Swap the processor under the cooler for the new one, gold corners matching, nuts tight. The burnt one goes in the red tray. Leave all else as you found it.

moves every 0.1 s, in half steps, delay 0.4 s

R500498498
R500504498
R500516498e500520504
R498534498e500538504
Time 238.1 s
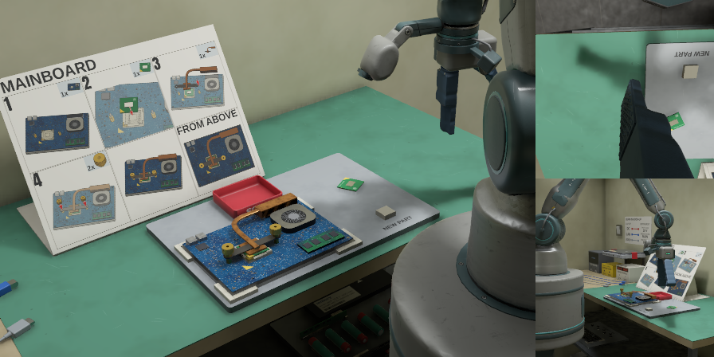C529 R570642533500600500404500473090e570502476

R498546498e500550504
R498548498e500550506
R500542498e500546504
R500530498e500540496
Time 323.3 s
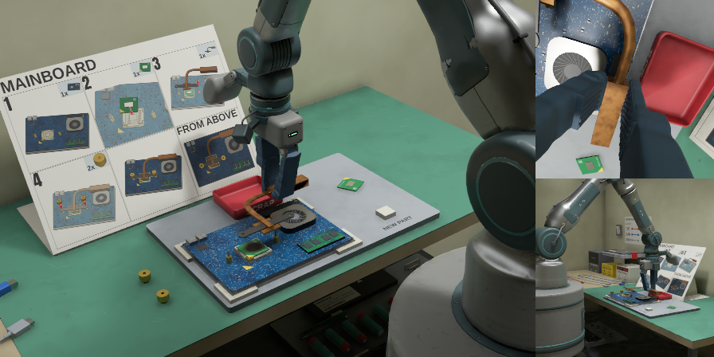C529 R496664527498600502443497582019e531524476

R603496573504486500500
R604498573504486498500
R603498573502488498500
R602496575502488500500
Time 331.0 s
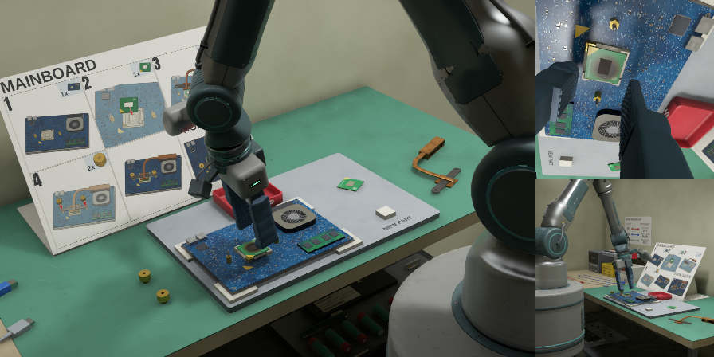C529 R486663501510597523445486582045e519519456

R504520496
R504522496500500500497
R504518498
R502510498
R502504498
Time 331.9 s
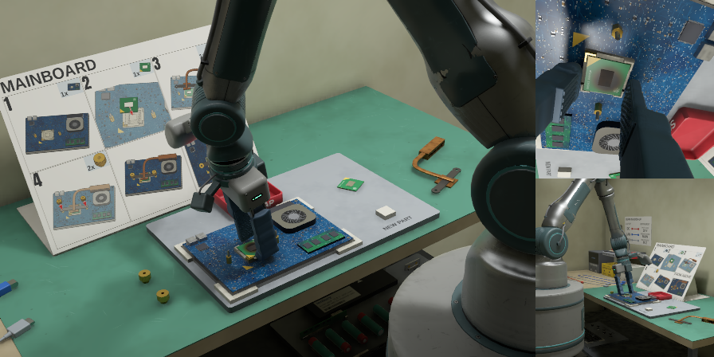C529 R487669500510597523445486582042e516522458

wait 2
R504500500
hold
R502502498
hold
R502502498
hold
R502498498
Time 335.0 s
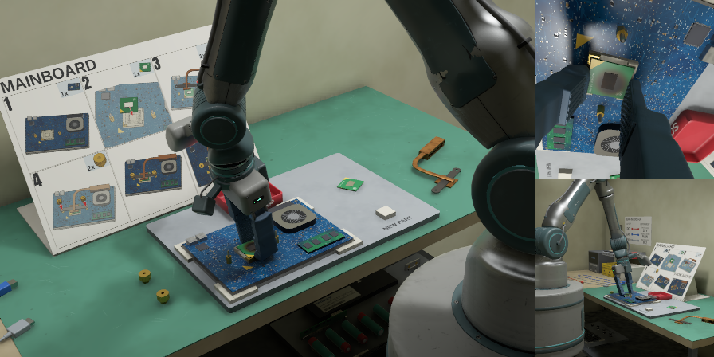C529 R487670500511597523445486582034e515523459

R500496500
R500492500
R502490500
R502486500
R504486498
R502482498
R502482498
R500486498
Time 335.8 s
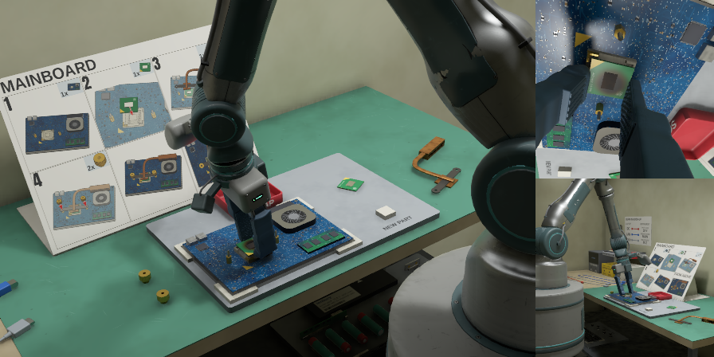C529 R487669500511597524445486582034e516522458

R502492498
hold
hold
hold
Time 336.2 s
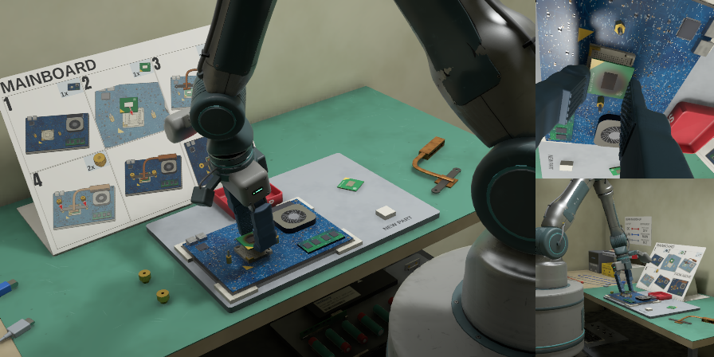C529 R487666500510597524445486582034e518520457

R502494500
R502492502500496500500
R497488512500484500500
R495486526500468500500
R488488547500442502500
R483492563500424502500
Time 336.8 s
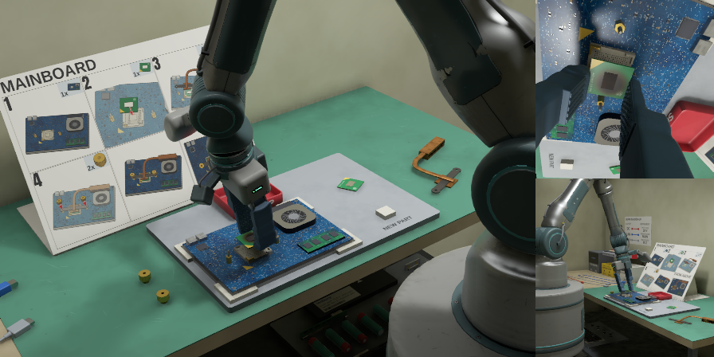C529 R487665500511597524445486582034e518520457

R483494565502422502500
R483494557502430500500
R486496549502436500500
R486498547500438500500
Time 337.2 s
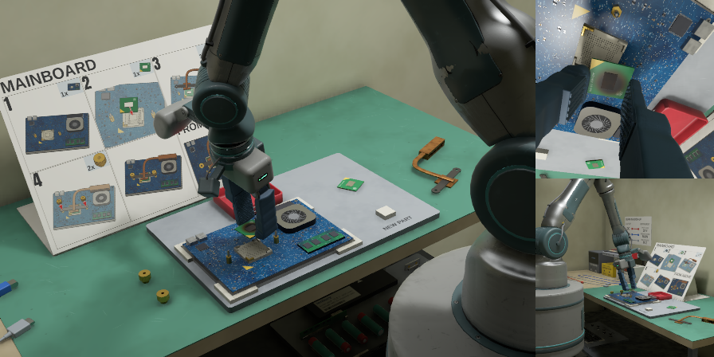C529 R485663505505597525427486567034e520519458

R488498545500440500500
R488496545500440500500
R488496545500440500500
R488500547500436500500
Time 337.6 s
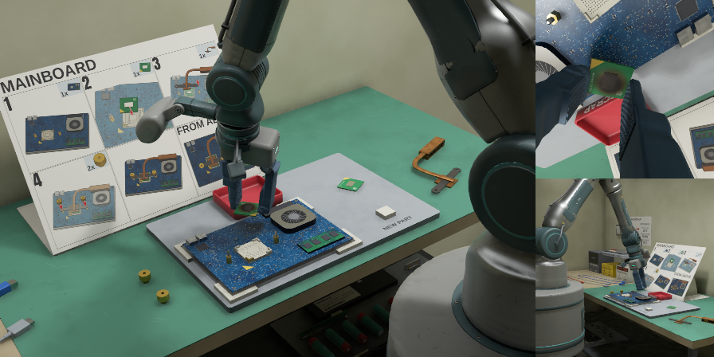C529 R482663518492597525404486523034e524521465

R488504547500434500500
R490508536500450502500
R495506522502470502500
R498502508502486500500
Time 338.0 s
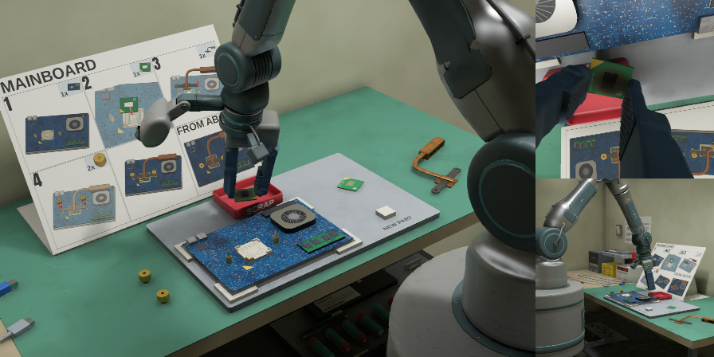C529 R479663527483597519403487481034e526524471

hold
hold
hold
R504498498
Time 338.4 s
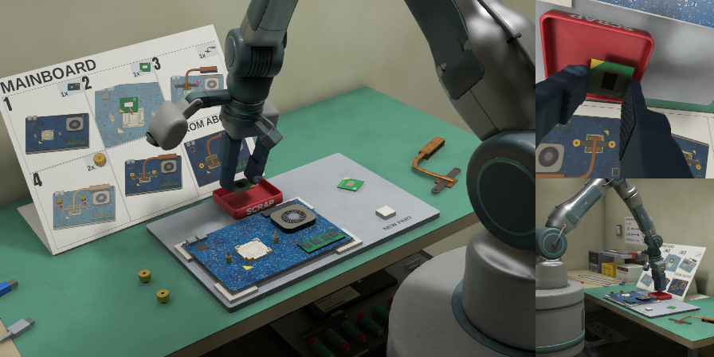C529 R477665535477597512415486449034e527528478

R504502498500498500500
R502508498500496500500
R502514496502496502500
R502520496502496502500
R502522498
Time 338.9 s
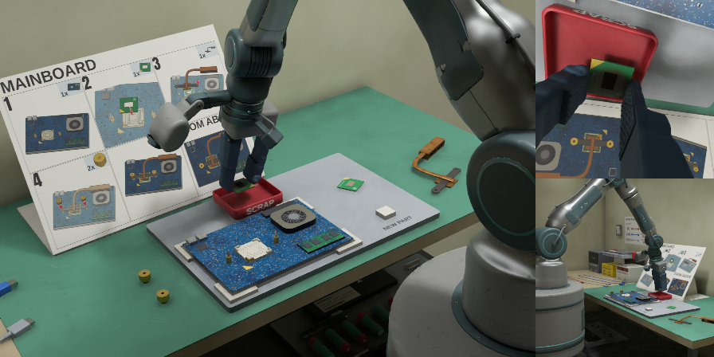C529 R476665535477597512416487447034e527529479

R502522498
R502518498
R502510498
R502504500
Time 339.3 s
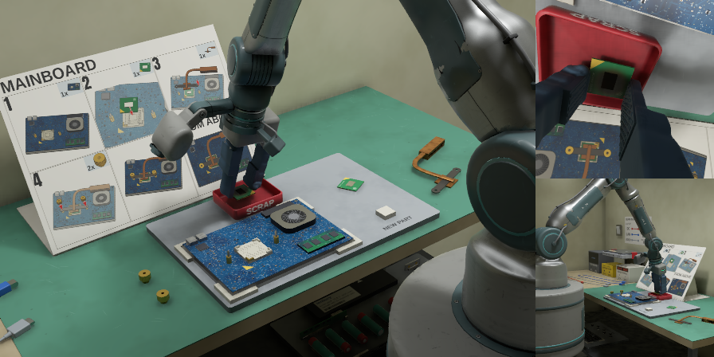C529 R477669535476597511418487444034e526530480

hold
hold
R502498498
hold
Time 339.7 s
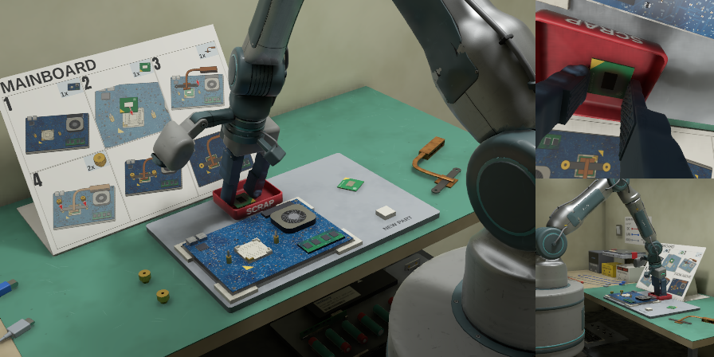C529 R476673535476597511418487444034e524533482

R502498498500500500510
R502496498500500500507
hold
R502496498
R500494498
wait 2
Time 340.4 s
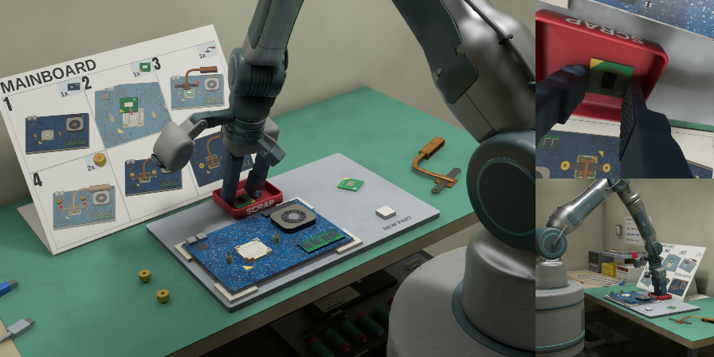C529 R476673535477597512418487444041e524533482

hold
hold
hold
R502492498
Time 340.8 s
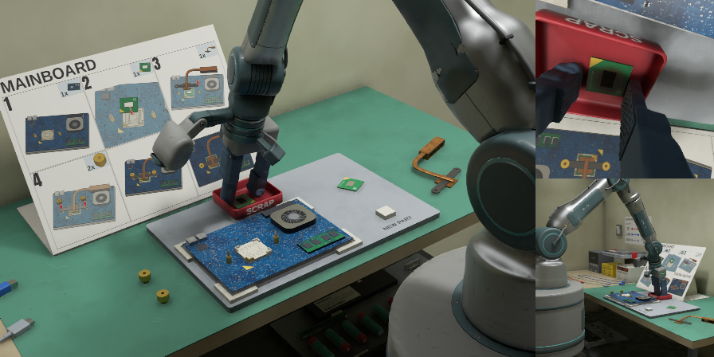C529 R476672535477597512418487444041e524533481

R502486498
R502478498
R504472500500502500500
R518470505500508500500
R535474512498520500500
R565482521498538500500
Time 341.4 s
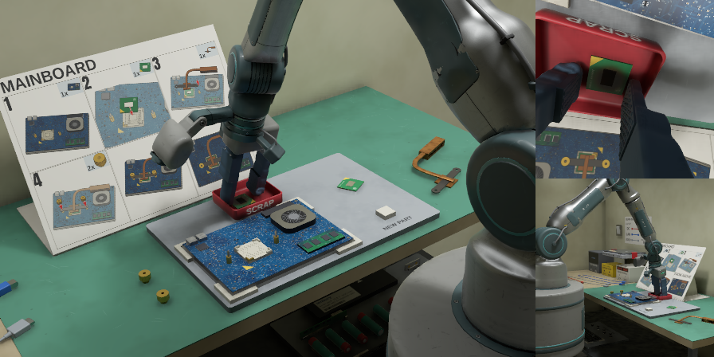C529 R476672535477597512418487444041e525532481

R592490533498556500503
R614494540498568500500
R622496542498574500500
R624498542498576500500
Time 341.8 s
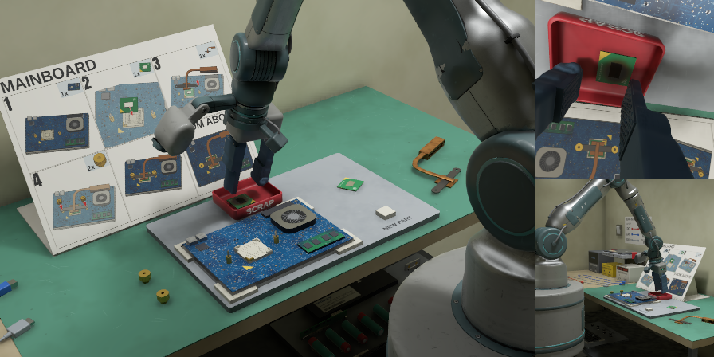C529 R479666536477597513415487450041e528528479

R622498542498574500500
R612502538500566500500
R594508533500556498500
R563512521500538498500
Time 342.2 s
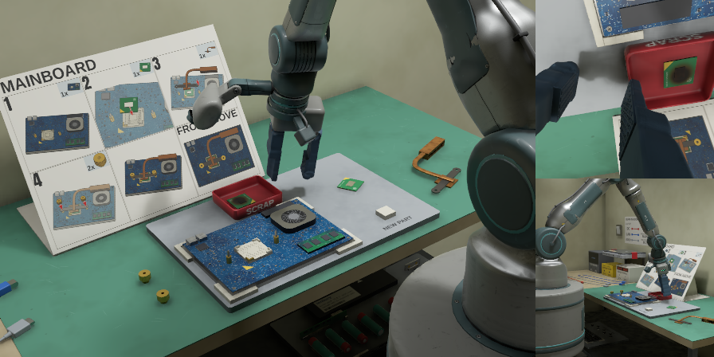C529 R500665543484597519401486492044e537525481

R535510512500522498500
R514504503
R504500500
hold
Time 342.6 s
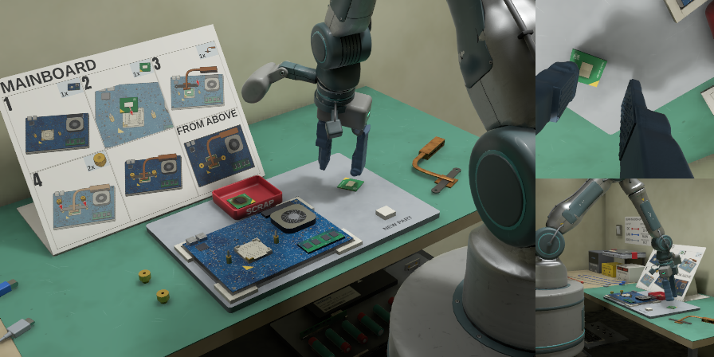C529 R523666551494597523409485538044e545525484

hold
hold
hold
R500498498
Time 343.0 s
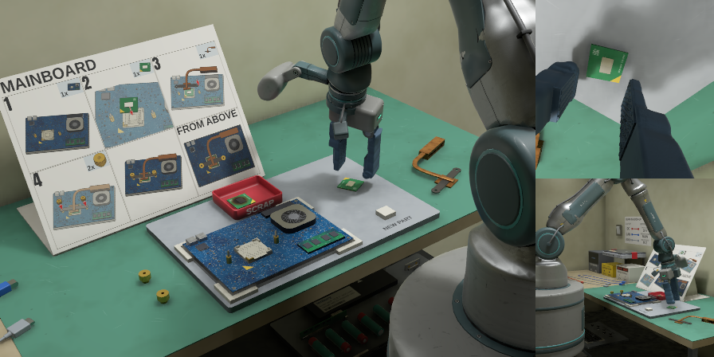C529 R527668553497597523413486547044e547526486

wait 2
R500504496
R500510496500500500497
R500518496
R502522496500500502496
R502518496
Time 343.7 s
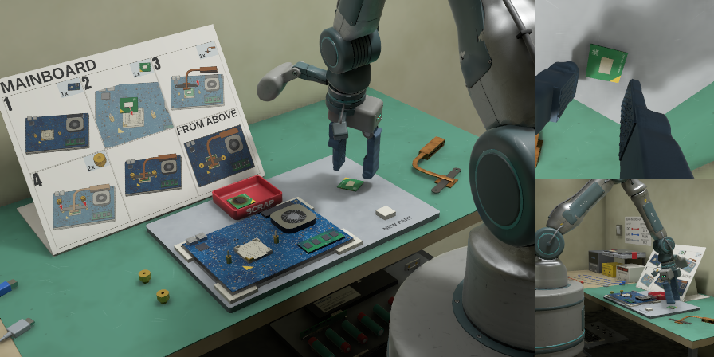C529 R527668553497597524413486547044e546526486

R502510496
hold
hold
hold
